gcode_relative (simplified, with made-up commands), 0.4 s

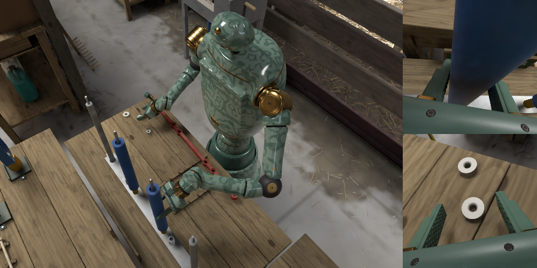R 337 -430 52, 47 -61 -64, -79 -61 0, 70. L 616 206 252, 80 -13 -59, -15 -99 0, 47. Base. Camera 779 697 1443, -36 -46 -81, -79 61 1

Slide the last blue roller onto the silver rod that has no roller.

T1 G91 G1 X2.9 Y-3.9 Z-8.9 A0.0 B0.0 C0.0 S56.1
T2 G91 G1 X0.4 Y-0.2 Z-1.5 A0.0 B0.0 C0.0 S70.2
